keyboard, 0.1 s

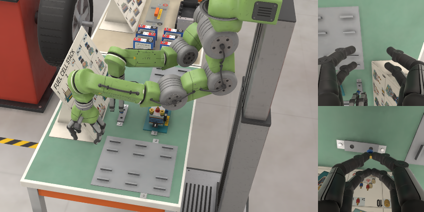R -112 1233 1331, -1 100 0, -1 0 -100, 1, tips 19 -9 147, 18 8 147, -18 6 145, -18 -5 146. L -203 1162 1101, 0 100 0, -98 0 21, 60, tips 18 38 147, 18 -38 146, -18 -38 146, -18 38 147. Base. Camera 1296, 3 67 74, 100 -5 0

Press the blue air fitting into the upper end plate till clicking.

R> d8 r19 w1 x1
